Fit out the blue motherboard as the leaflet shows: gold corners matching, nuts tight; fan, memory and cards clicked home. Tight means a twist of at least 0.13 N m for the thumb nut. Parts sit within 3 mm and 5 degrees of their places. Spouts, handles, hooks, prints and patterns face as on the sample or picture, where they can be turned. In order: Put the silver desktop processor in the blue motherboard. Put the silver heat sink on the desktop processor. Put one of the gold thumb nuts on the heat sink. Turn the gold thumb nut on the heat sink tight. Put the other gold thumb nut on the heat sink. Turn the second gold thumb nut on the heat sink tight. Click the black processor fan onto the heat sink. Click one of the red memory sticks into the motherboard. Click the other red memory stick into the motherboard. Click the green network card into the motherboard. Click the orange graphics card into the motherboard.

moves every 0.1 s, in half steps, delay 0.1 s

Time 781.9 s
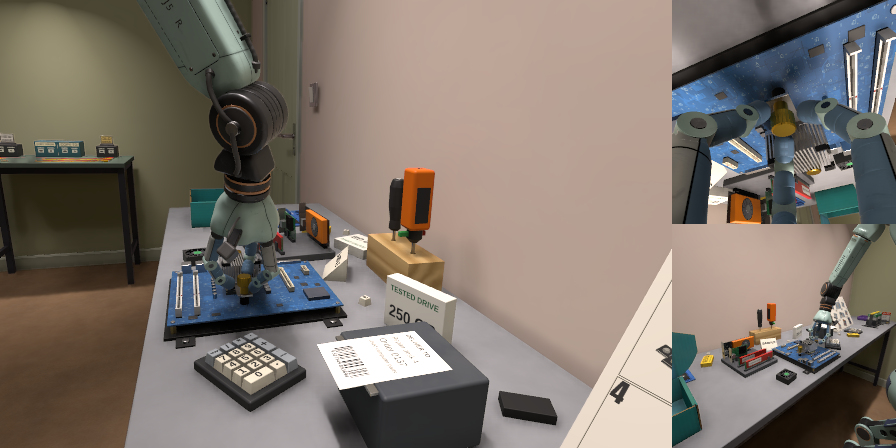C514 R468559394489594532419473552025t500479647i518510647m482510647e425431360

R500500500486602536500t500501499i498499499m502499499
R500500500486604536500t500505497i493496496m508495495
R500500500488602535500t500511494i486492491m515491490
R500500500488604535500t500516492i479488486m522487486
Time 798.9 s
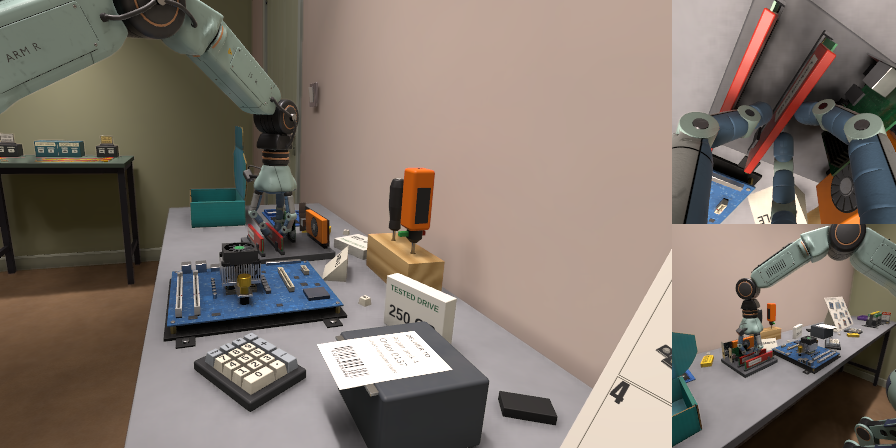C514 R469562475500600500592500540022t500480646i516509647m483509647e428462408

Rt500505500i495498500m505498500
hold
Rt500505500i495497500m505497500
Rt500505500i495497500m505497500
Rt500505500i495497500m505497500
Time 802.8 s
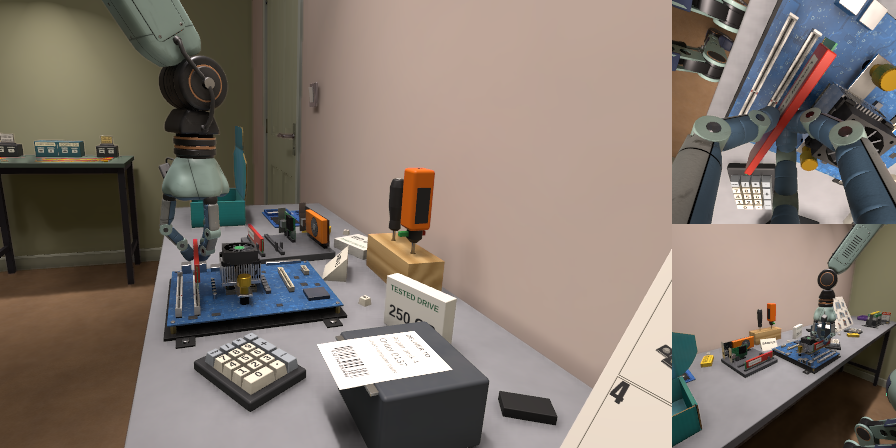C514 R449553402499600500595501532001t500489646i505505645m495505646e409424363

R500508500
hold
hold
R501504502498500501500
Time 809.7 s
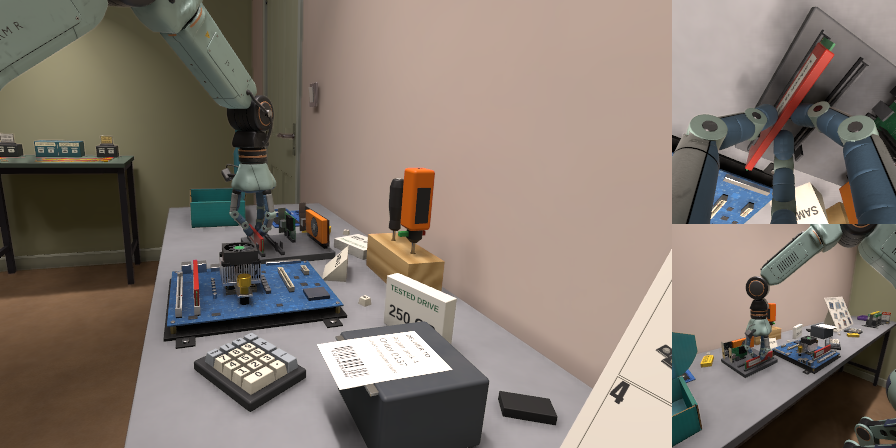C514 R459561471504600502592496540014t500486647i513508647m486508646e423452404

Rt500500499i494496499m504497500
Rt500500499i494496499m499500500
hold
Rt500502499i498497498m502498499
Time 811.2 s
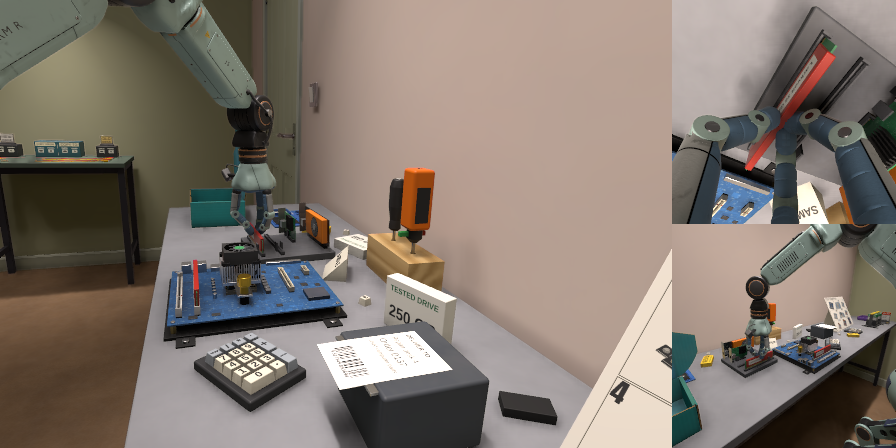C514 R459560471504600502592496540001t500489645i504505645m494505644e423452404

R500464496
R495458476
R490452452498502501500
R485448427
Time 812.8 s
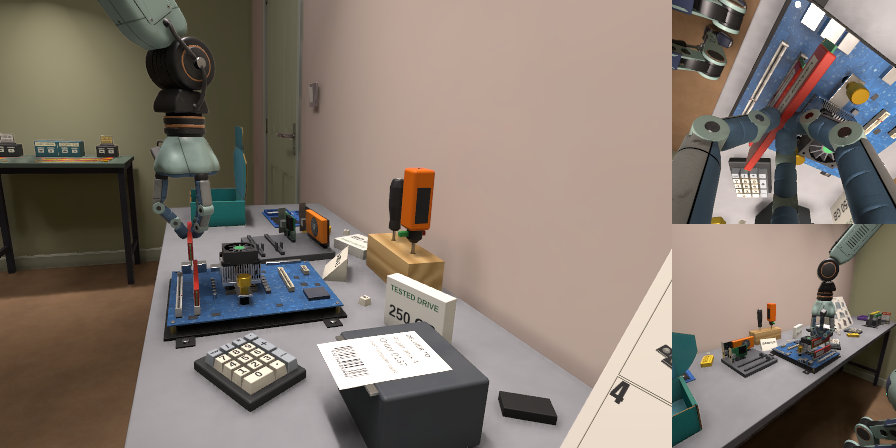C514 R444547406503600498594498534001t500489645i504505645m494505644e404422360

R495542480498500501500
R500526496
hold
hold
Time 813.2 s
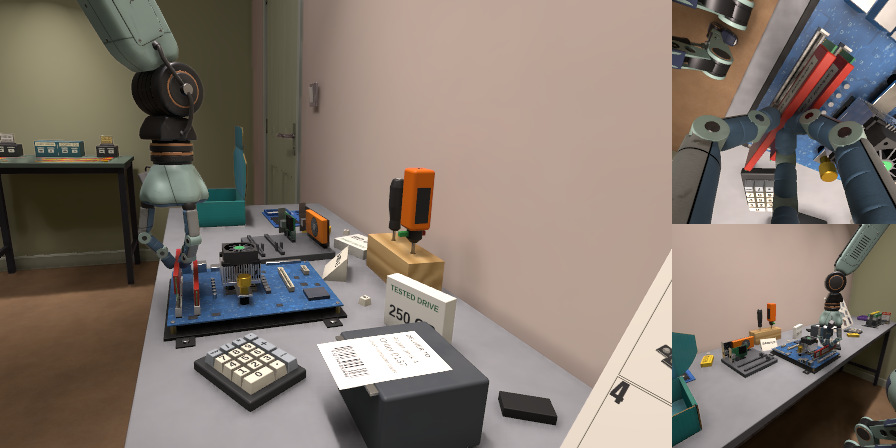C514 R442555400503600497594498533001t500489645i504505645m494505644e406423362

hold
R498502501
R498506501499500503500
hold
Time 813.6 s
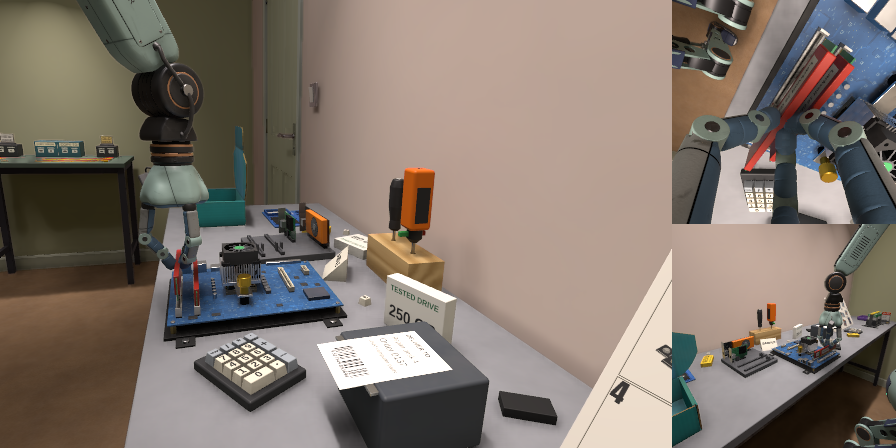C514 R442555400503600497594498533001t500489645i504505645m494505644e406423362

hold
hold
R500500500
R502504499502498499500
R502508499
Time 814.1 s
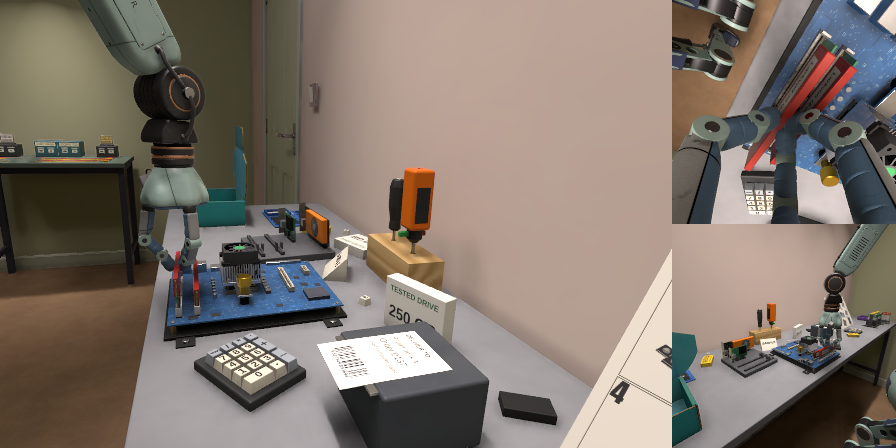C514 R442556400502600497594499533001t500489645i504505645m494505644e407424363

R499510498
R499512498
R500512500
R500512500
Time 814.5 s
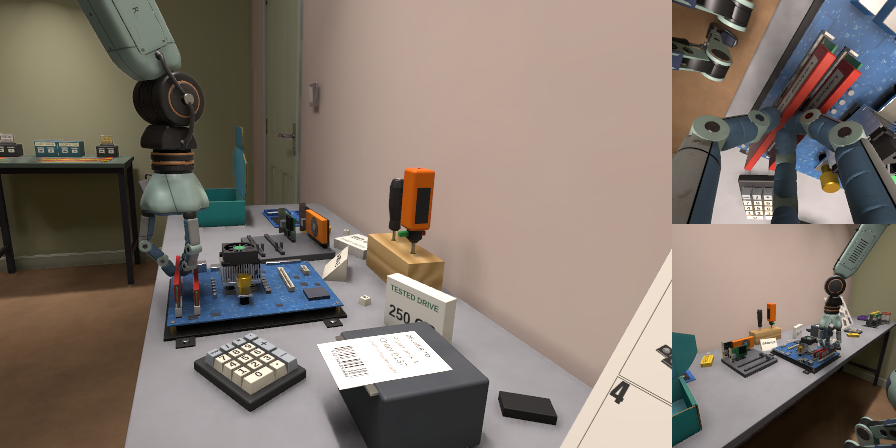C514 R442558400502600498594499534001t500489645i504505645m494505644e408424364

R499512498
R499512498
R499514498m530481471
R499518498
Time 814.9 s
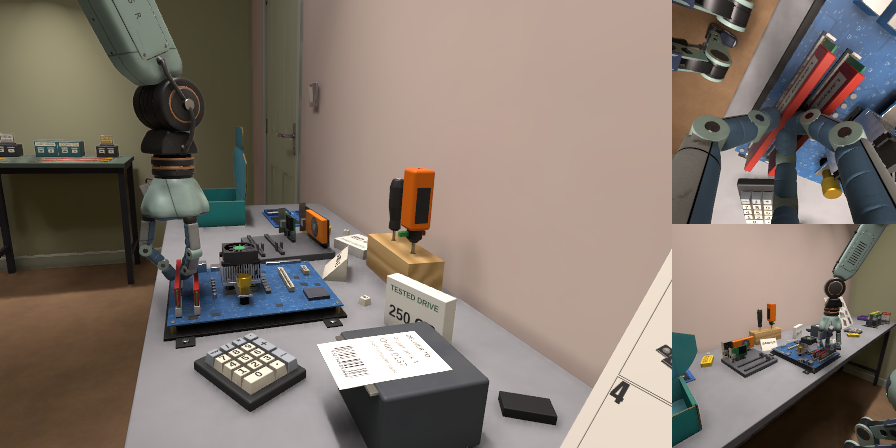C514 R442560400502600498594499534001t500489645i504505645m494505644e410425365

R497516499
Rt500528481
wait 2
R500506500
R500500500
R500498500
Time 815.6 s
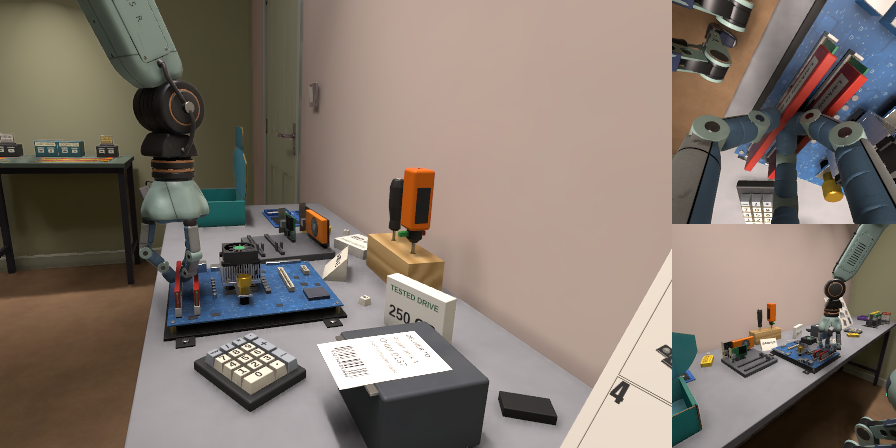C514 R442561400502600498594499534001t500489645i504506645m494506644e410425366

R500498500
R500496500
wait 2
Rt500515492i482488487m517489488
R500494500t500501500i499500500m501500500
R500488500t500498500i502501500m498501500
R500484500
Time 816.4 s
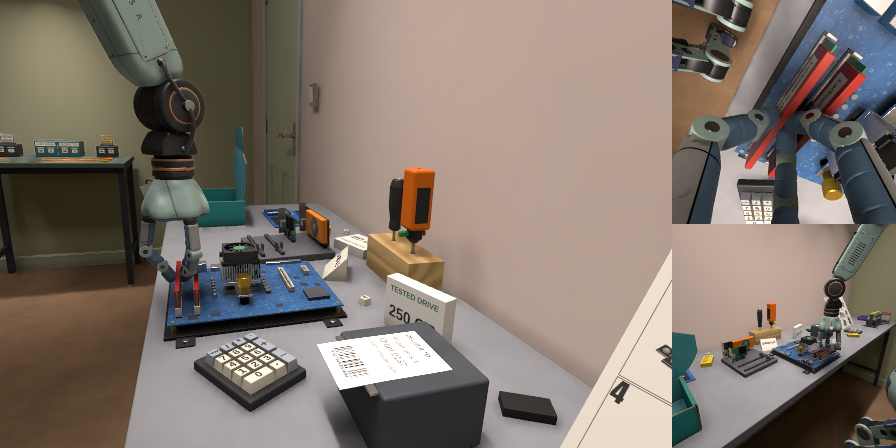C514 R442560400502600498594499534005t500487646i505507646m493507645e410425365

R500478500t500500499
R500476500i501501500
R500480500i504501500m498501501
R500486500t500499501i505501501m496501502
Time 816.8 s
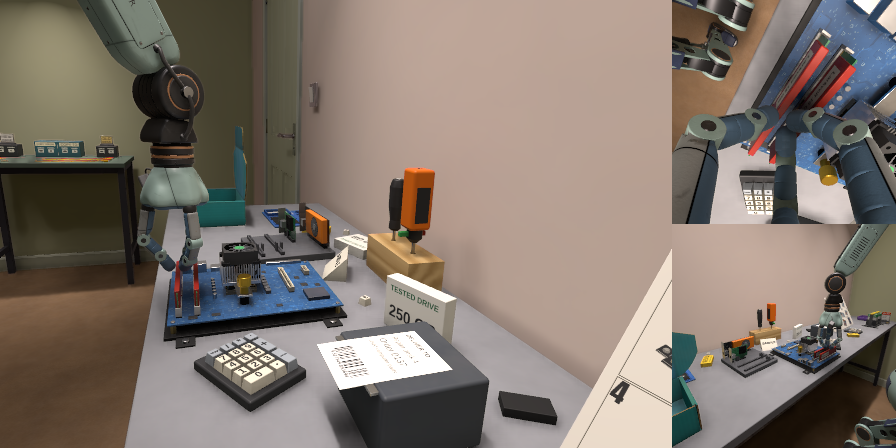C514 R442555400502600498594499534007t500486646i507507646m492507645e407423362

Ri505500501
Rm497500501
R500500500
hold
R499500503t500494500i506503500m494503500
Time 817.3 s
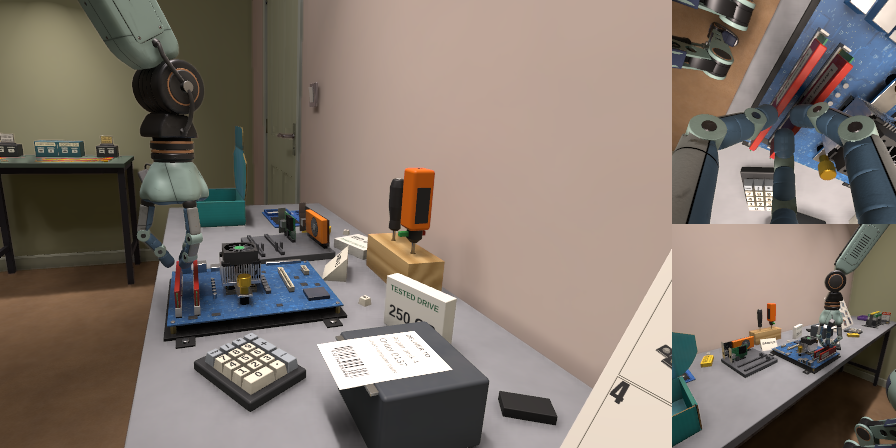C514 R442554400502600498594499534013t500485646i512507646m488507646e406423361

R501498520
R504494540t500495500i505503500
R505492564501498502500
R507490583
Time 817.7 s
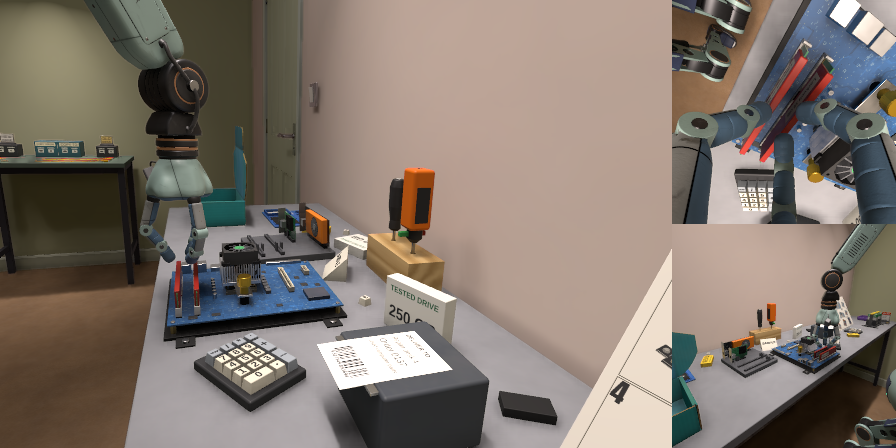C514 R442553406502600498594499534025t500480647i518510646m482510646e407423363

R508490594
R509490600500498500500
R513490600
R520490599503496501500
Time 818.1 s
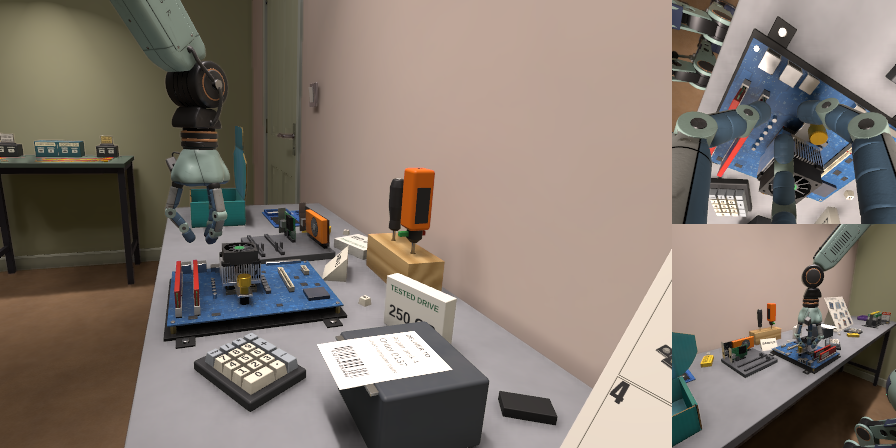C514 R444551426501600497593500536026t500479647i518511646m482510646e411427373

R525490597
R531492596503498501500
R538496591503498501500
R544496590
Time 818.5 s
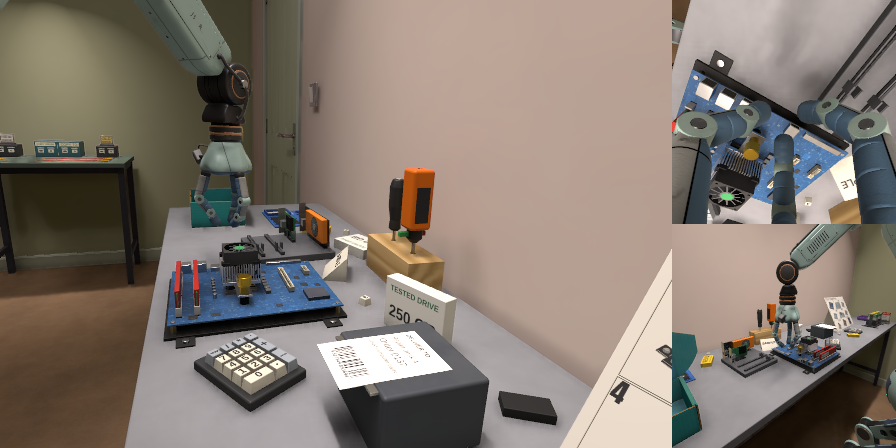C514 R450549447500600498593500537026t500479647i518511646m482510646e416434385

R549496587502498499500
R554498583502496499500
R562500581
R566502579503498501500
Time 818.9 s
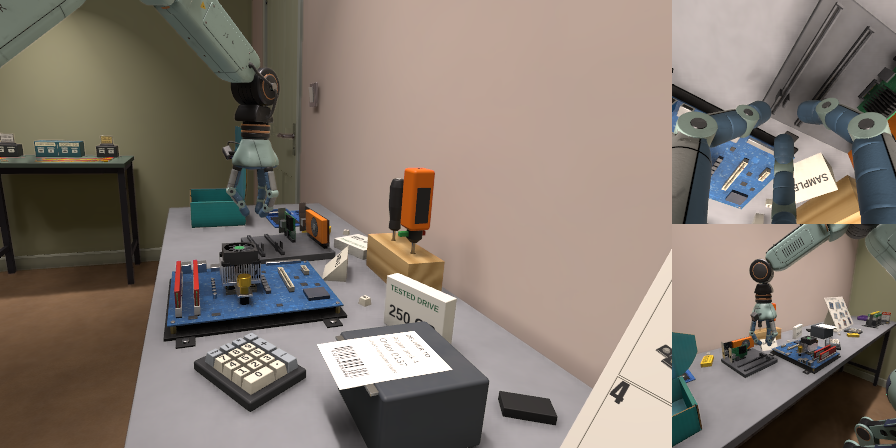C514 R461548466500600499592501539026t500479647i518511646m482510646e422446398

R562502572
R557500566502498499500
R543500552
R532500538
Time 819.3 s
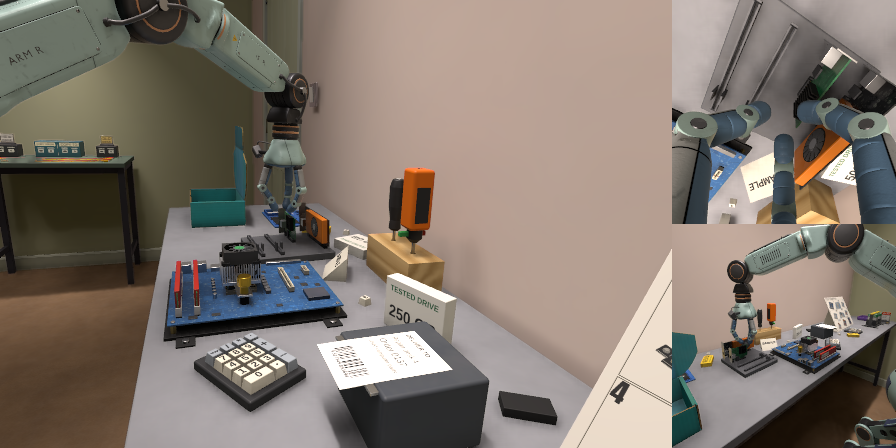C514 R474548481499600499591501540026t500479647i518511646m482510646e429463409

R516498519
R505498506
hold
R500500500
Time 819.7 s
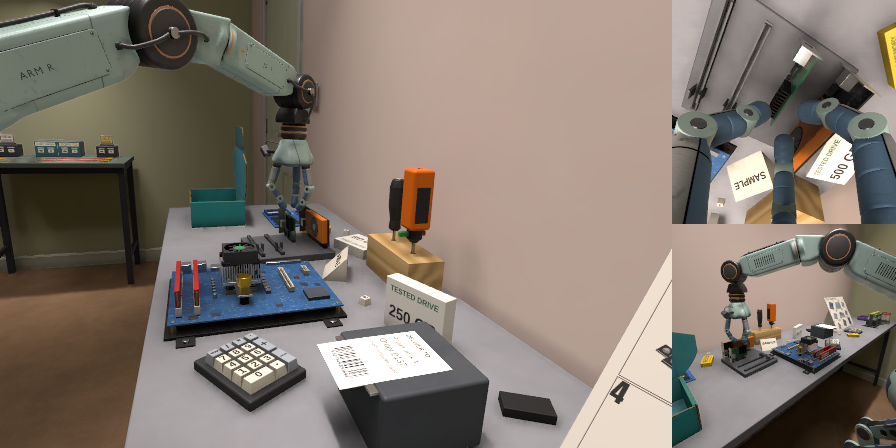C514 R477548485499600500591501541026t500479647i518511646m482510646e431471413

R500502500
R500512500
R500524500502500499500
R499530498
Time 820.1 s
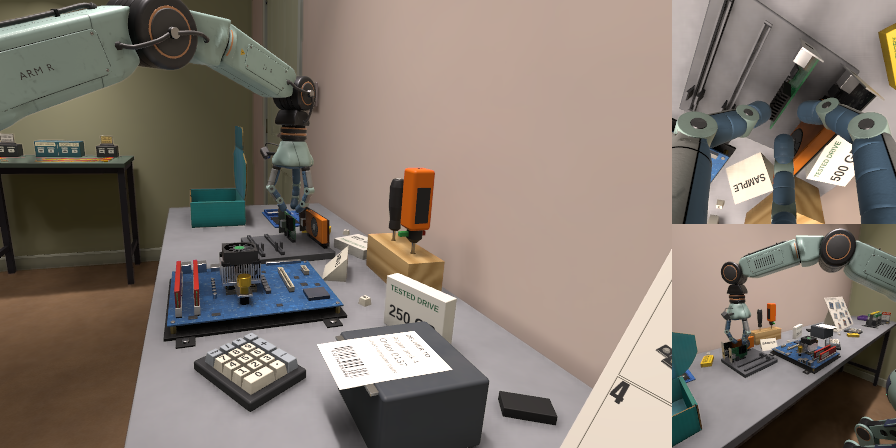C514 R477549485500600500591500541026t500479647i518511646m482510646e431471413

R499528498
R500522500500502500500
R500518500
R500514500
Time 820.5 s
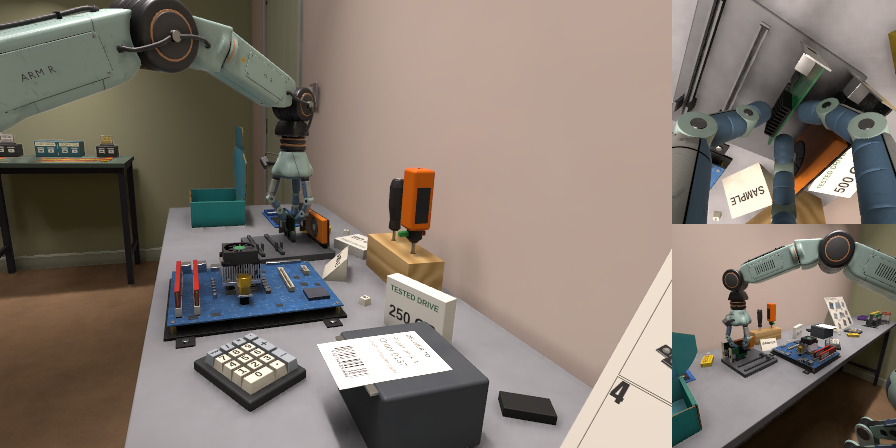C514 R477555485500600500592500540026t500479647i518511646m482510646e431472414

R500508500
R500504500
hold
hold
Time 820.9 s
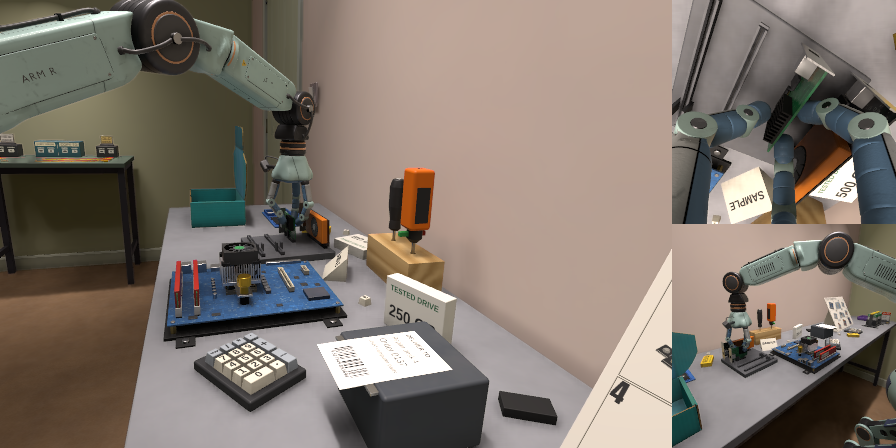C514 R477557484500600500592500540026t500479647i518511646m482510646e431473414

hold
Rt500505500i496498500m504498500
hold
Rt500505500i496498500m504498500
Rt500505500i496497500m504498500
Rt500501500i496497500m504497500
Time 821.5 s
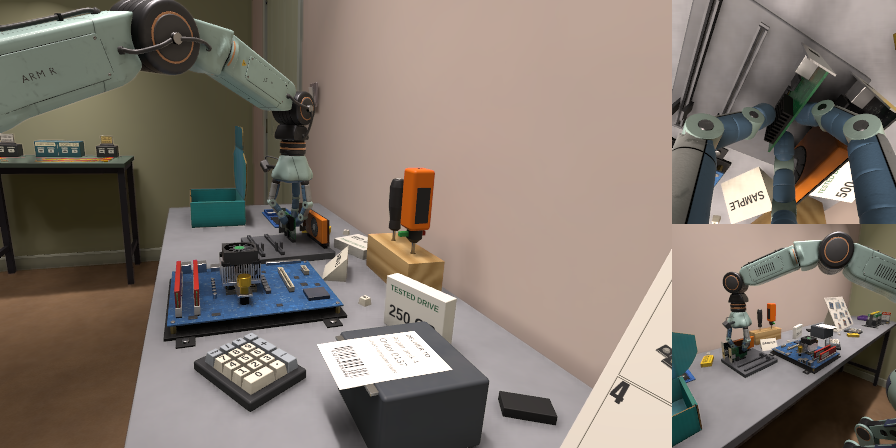C514 R477557484500600500592500540018t500484647i515509647m485509647e431473414

Rt500499500i495497500m500499500
Ri495497499
Ri494496499
Ri495496499
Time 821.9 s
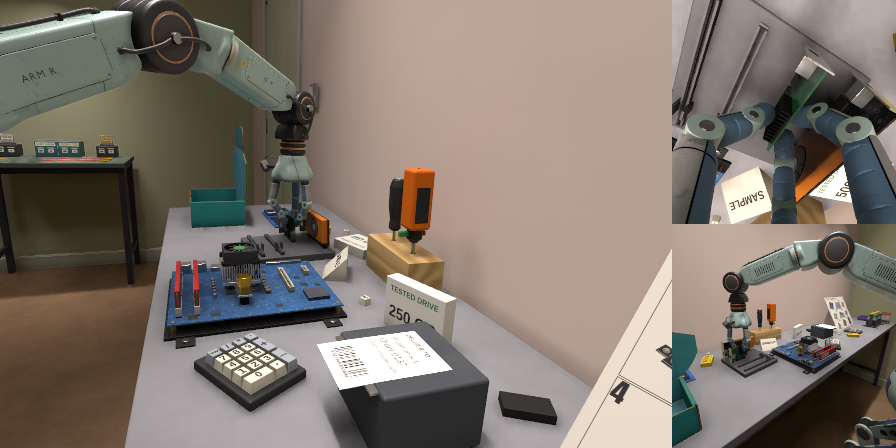C514 R477557485500600500592500540015t500483647i511507647m487508647e431473414

Ri495496499
Ri494496499
Rt500508497i491494495m508496496
Rt500520490i478486483m522488486
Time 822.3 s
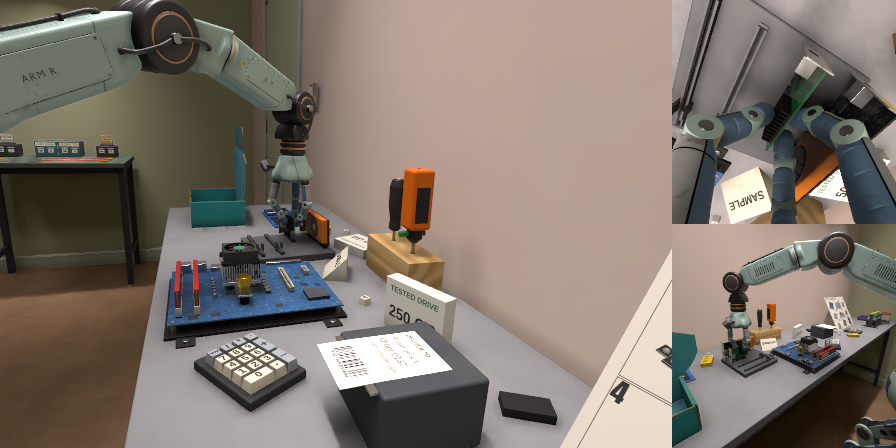C514 R477557485500600500592500540013t500482647i508506648m486508647e431473414

Rt500529481i469479468m532482473
Rt500531479i469478466m529482473
Ri470478468m529482473
Ri469478467
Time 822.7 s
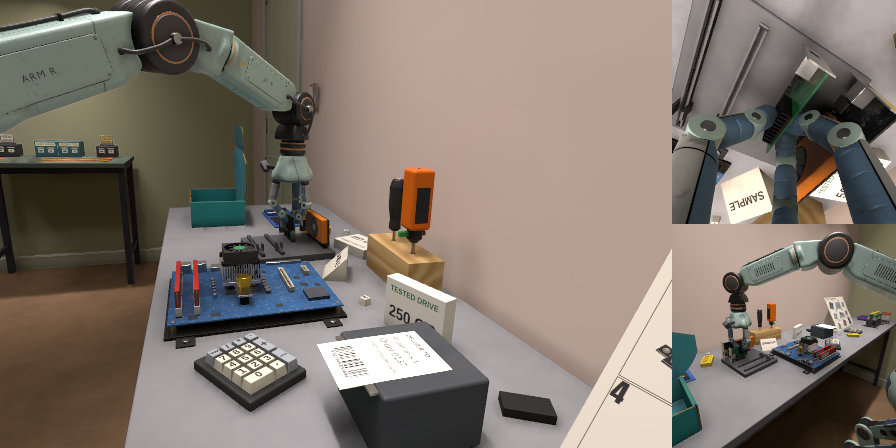C514 R477557485500600500592500540004t500485646i503506645m493506643e431473414

hold
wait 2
R500488500
R501474497
R503466488t500529481
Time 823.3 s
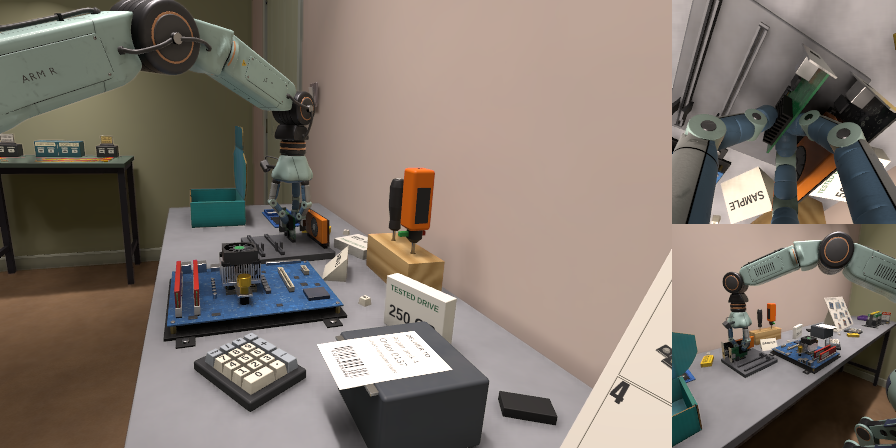C514 R477556485500600500592500540004t500486646i503506645m493506643e431473414

R506468472
R512472447
R518476422499502503500
R519480406499504503500
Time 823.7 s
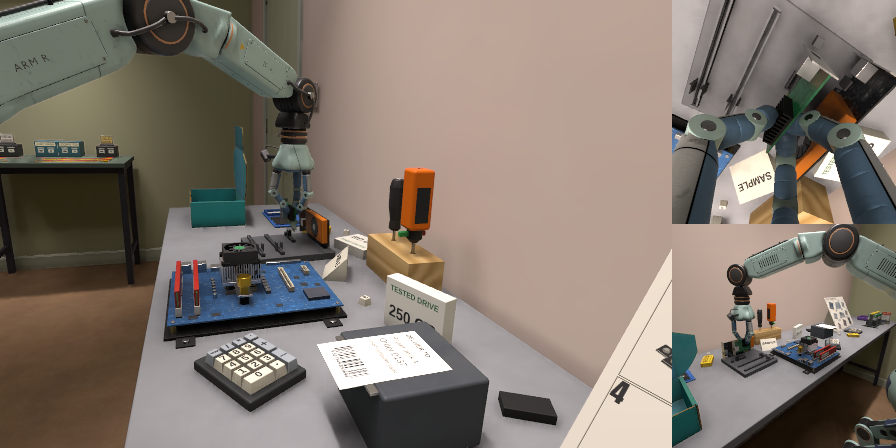C514 R478550480500600501592500540004t500486646i503506645m493506643e431465409

R521486403
R522490400498502501500
R522492400499504503500
R521494398499504503500
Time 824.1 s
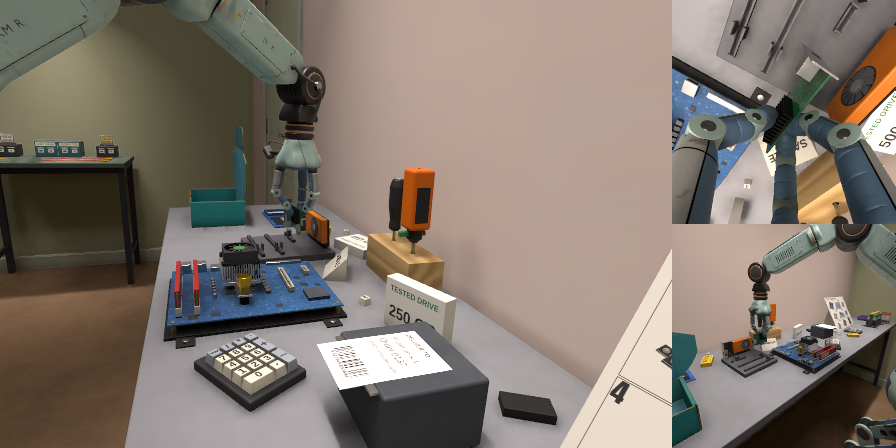C514 R483547458499600500593501538004t500486646i503506645m493506643e432452396

R521498403
R519504411498502501500
R516510423
R511522450498502501500
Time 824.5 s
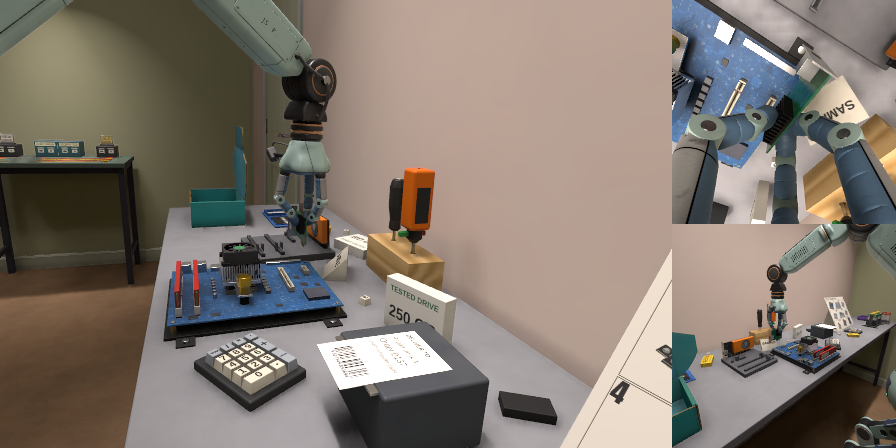C514 R487546437498600500593502536004t500486646i503506645m493506643e432444385

R506530479
R500522496
hold
hold
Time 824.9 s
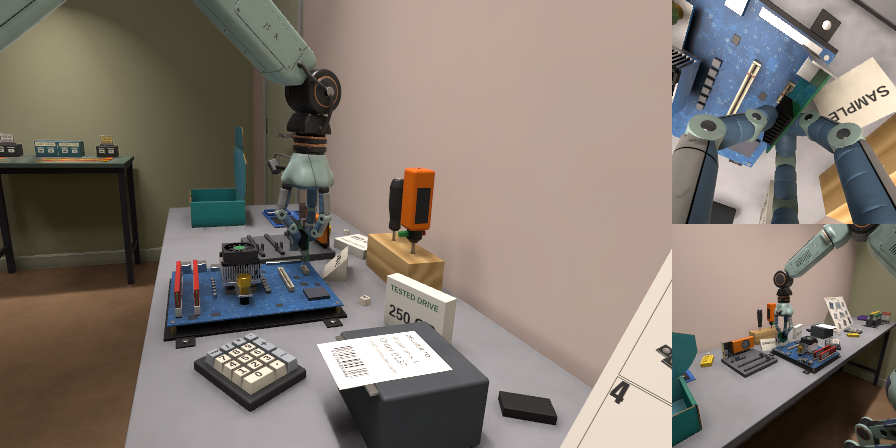C514 R489551430498600500594502535004t500486646i503506645m493506643e433444383

hold
R502506504500498500500
R502512504502496499500
R499510503502496499500
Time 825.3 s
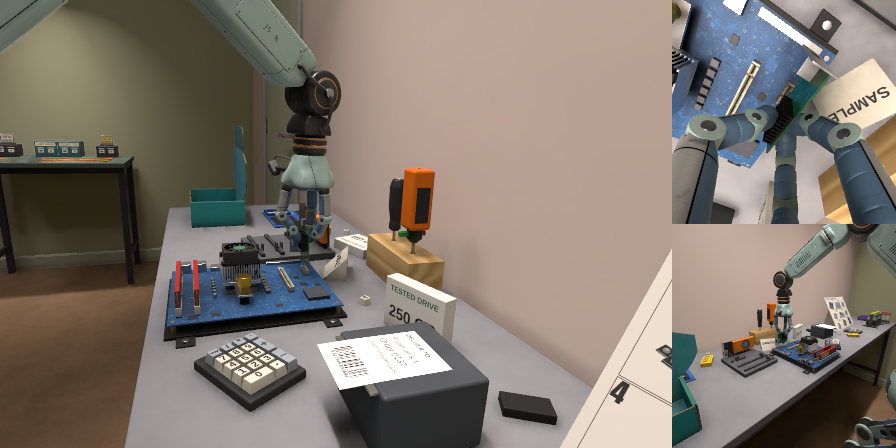C514 R489552430498600500593502536004t500486646i503506645m493506643e434444383

hold
hold
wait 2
R500504500499500498500
R500506500
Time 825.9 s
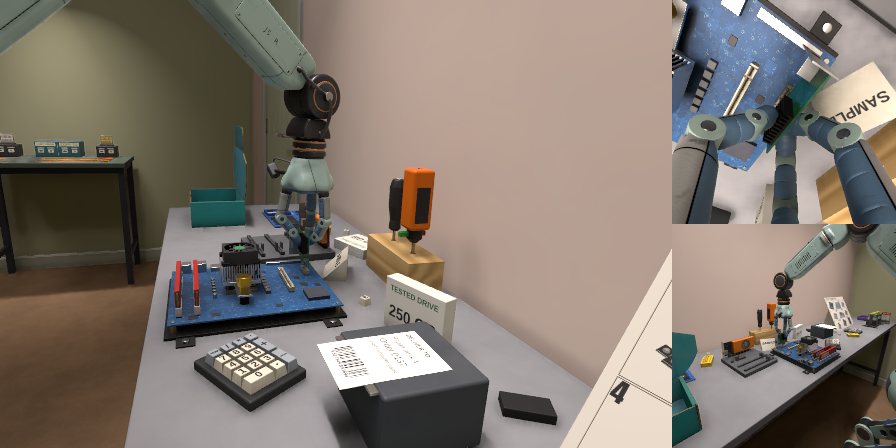C514 R489553431498600500593502537004t500486646i503506645m493506643e434445383

R500510500
R500510500
R500512500
R500512500
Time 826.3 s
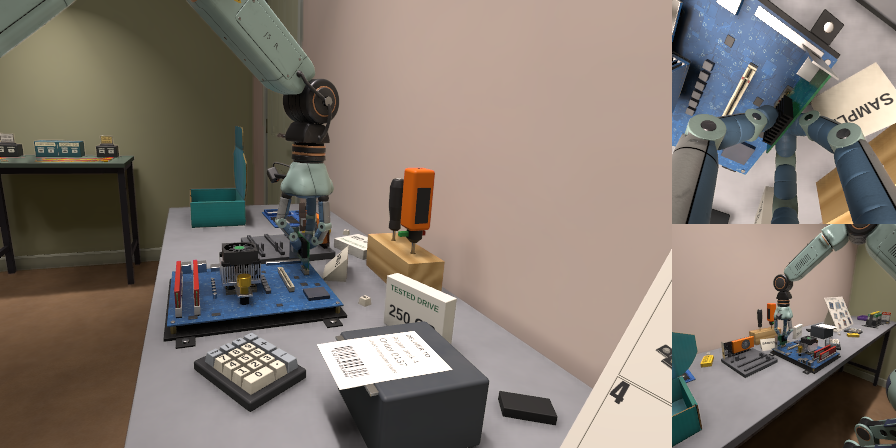C514 R489555431499600500593501537004t500486646i503506645m493506643e434445384

R500512500
R500514500
R500500500
hold
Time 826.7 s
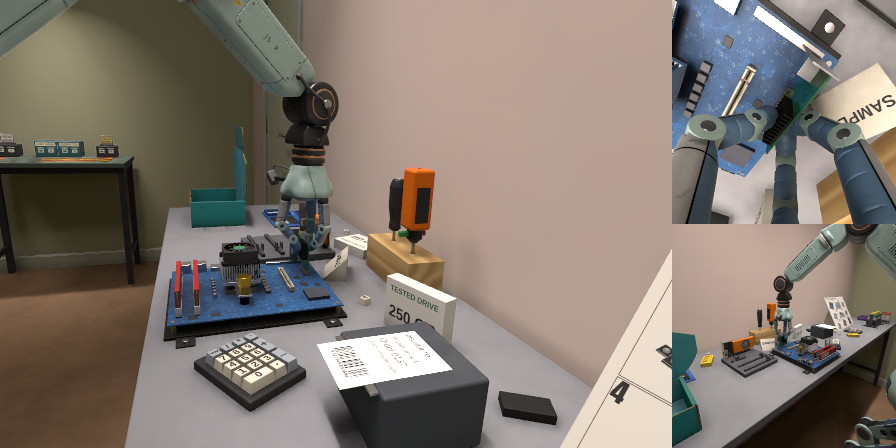C514 R489556430499600500593501537004t500486646i503506645m493506643e435446384

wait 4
R500496500
hold
hold
R500494500t500516492i483487486m516490489
R501492502t500501500i499500500m501500500
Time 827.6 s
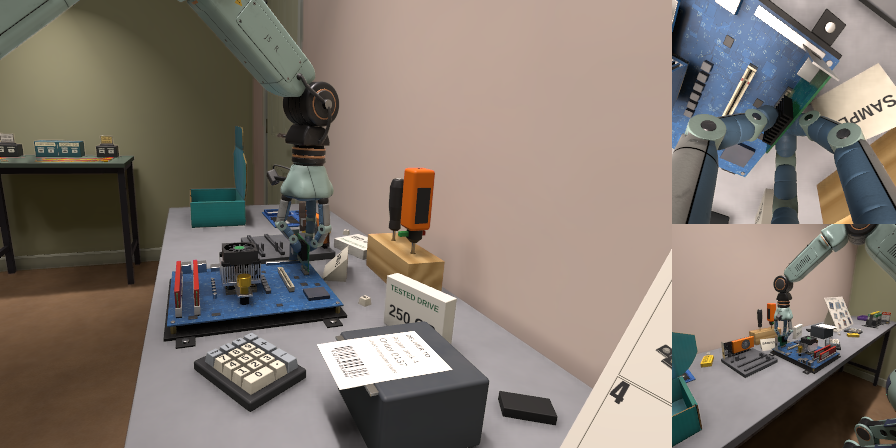C514 R489556430499600500593501537004t500486646i503506645m493506643e434446384

R500480500t500498500i502501500m498501500
R500466504t500497499i503502499m497502499
R500464527t500491499i513506499m491504500
R504468554501498497500t500490500i514505501m491504502
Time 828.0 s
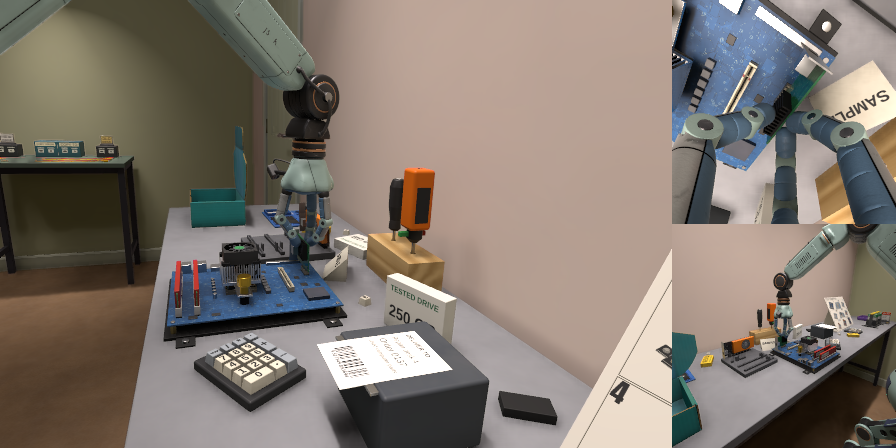C514 R489552431499600500593501537009t500483646i505508646m491507644e433444383

R505478578t500495500i512504501m491504502
R505486591501498497500i507501501m495502502
R505490596502500495500t500501500m497501501
R505492596502500495500
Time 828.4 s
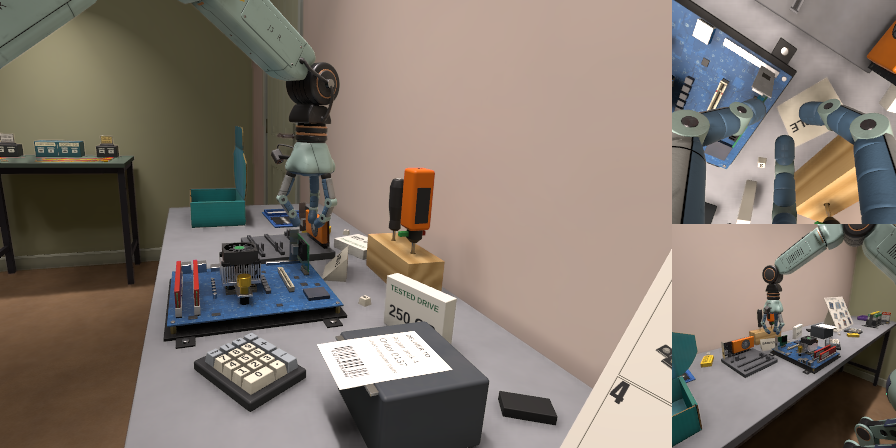C514 R490547446501600500592499538030t500475646i519512646m481512646e434449390

R505494596502498495500
R505496598504498494500i501500500m499500500
R505496591
R505496582503500496500
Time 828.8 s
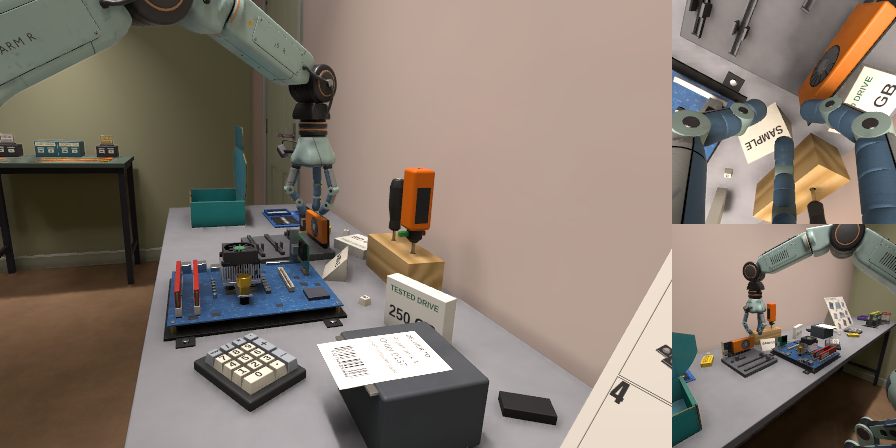C514 R491545467505600501592495539032t500475646i521512646m480512646e435460402

R504498563
R501498544
R502498521502498499500
R502500508
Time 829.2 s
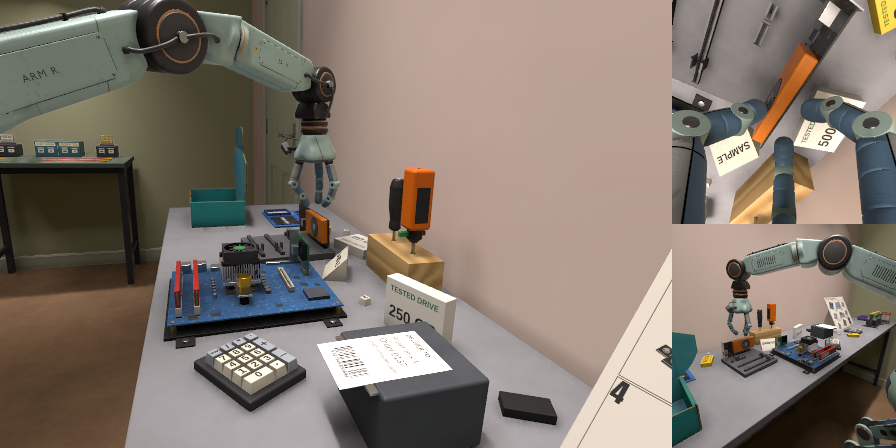C514 R492544481506600502592494539032t500475646i521512646m479512646e435474411

hold
hold
R500514500
R499528498499502498500
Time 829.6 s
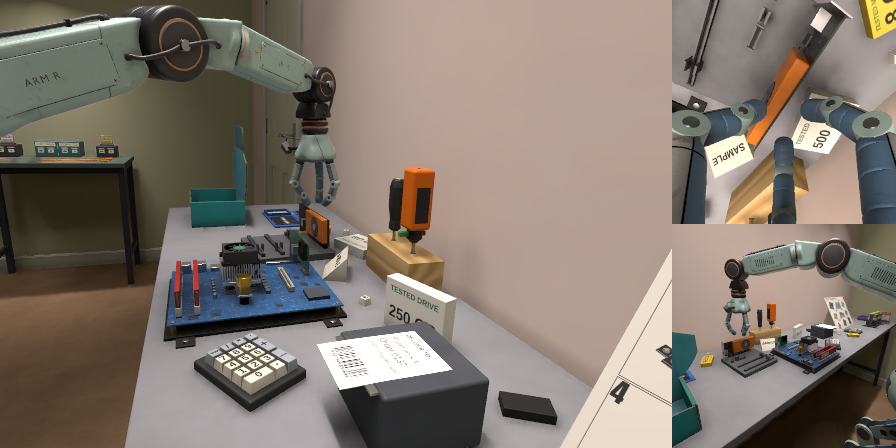C514 R492544482506600503592493540032t500475646i521512646m479512646e435476412

R501534497
R502528499
R502524499
R501518502
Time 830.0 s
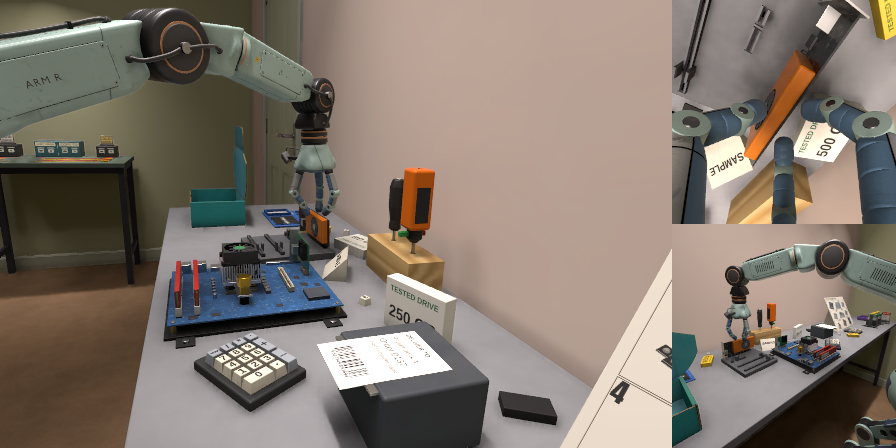C514 R492551482507600502592493539032t500475646i521512646m479512646e436477412

R501514502
R500508500
hold
hold
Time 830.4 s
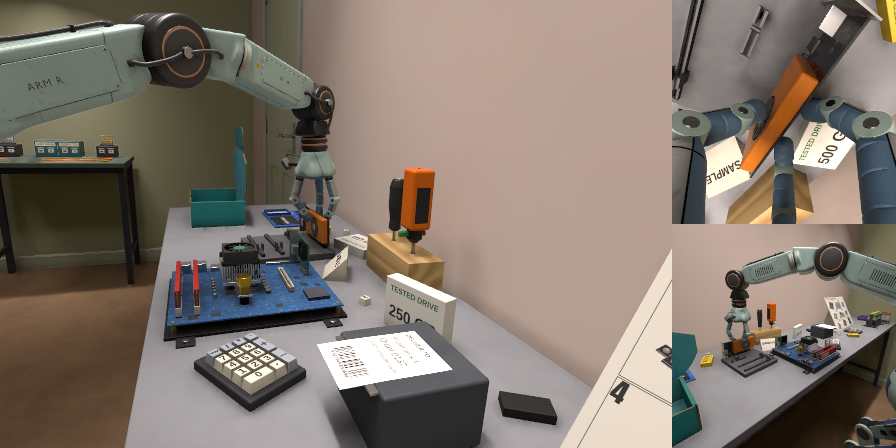C514 R492554482507600502592493539032t500475646i521512646m479512646e436478413

hold
Rt500504500i496498500m503498500
hold
Rt500504500i496498500m503498500
Rt500504500i496498500m503498500
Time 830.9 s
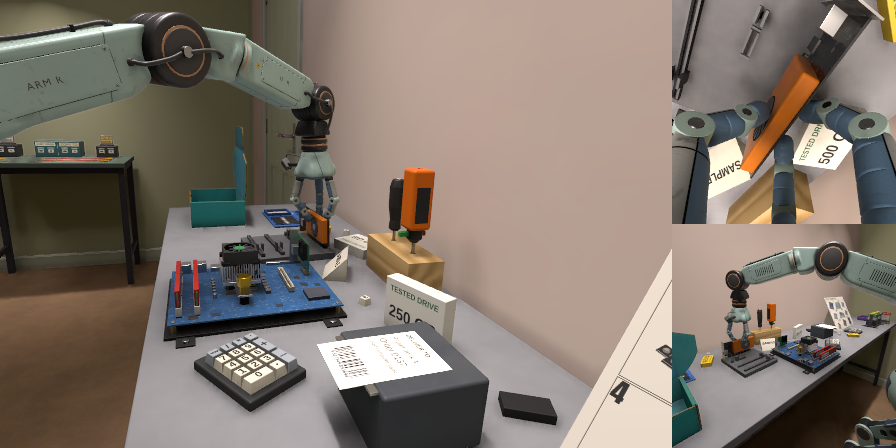C514 R492554482507600502592493539026t500479646i518511647m482510646e436478413

Rt500504500i496497500m503498500
Rt500499500i496497500m501500500
Ri495497500m499501500
Ri495496499
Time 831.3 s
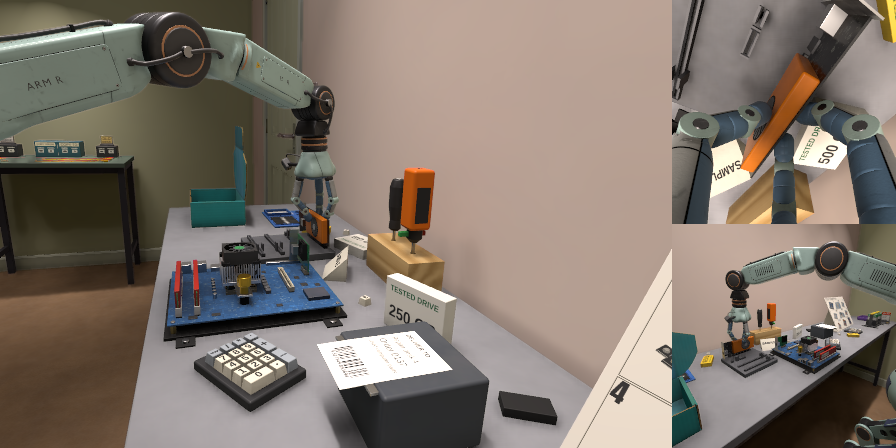C514 R492554482507600503592493539022t500480647i515509647m483510647e436478413

Ri494496499
Ri494496499
Ri494495499
Ri494495499
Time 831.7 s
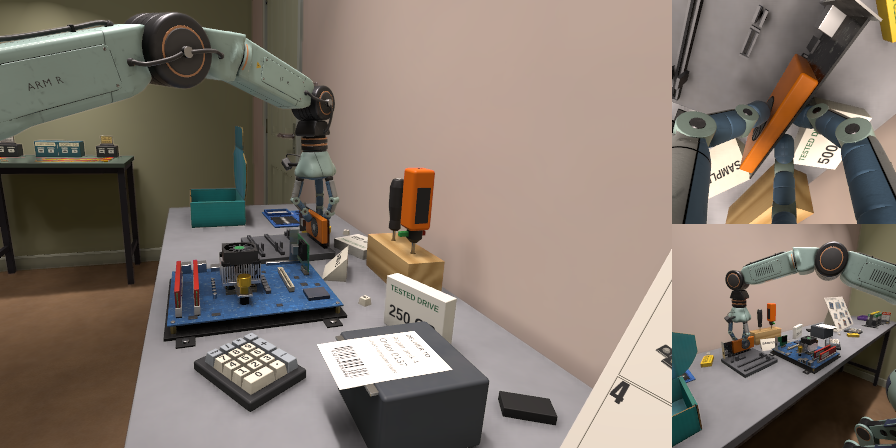C514 R492554482507600503592493539021t500479646i511508648m482511647e436478413

Ri493494498
Rt500505498i491493494m506496497
Rt500517492i478484482m521488488
Rt500527485i467478469m531482477
